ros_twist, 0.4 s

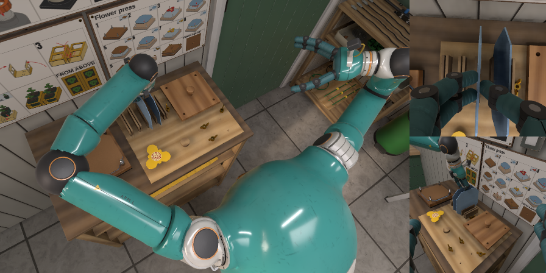R 317 -218 390, 66 67 -34, 74 -65 15, 126, tips 0 -75 146, 12 74 147, -12 74 147. L 585 150 165, 36 1 -93, 0 -100 -1, 0, tips 0 9 146, 12 -7 147, -12 -7 147. Base. Camera 83 292 892, 32 -31 -89, -54 -84 10

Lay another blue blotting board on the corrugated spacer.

right_twist: {linear: {x: 0.000, y: 0.000, z: 0.000}, angular: {x: 0.00, y: 0.00, z: 0.00}}
right_gripper: {position: 0.126}
right_thumb: {thumb_x: 0.000, thumb_y: 0.000, thumb_z: 0.000}
right_index: {index_x: 0.000, index_y: 0.000, index_z: 0.000}
right_middle: {middle_x: 0.000, middle_y: 0.000, middle_z: 0.000}
left_twist: {linear: {x: -0.014, y: 0.001, z: 0.123}, angular: {x: 0.00, y: 0.00, z: 0.00}}
left_gripper: {position: 0.000}
left_thumb: {thumb_x: 0.000, thumb_y: -0.053, thumb_z: -0.034}
left_index: {index_x: 0.000, index_y: 0.042, index_z: -0.024}
left_middle: {middle_x: 0.000, middle_y: 0.040, middle_z: -0.024}
cmd_vel: {linear: {x: 0.000, y: 0.000}, angular: {z: 0.000}}
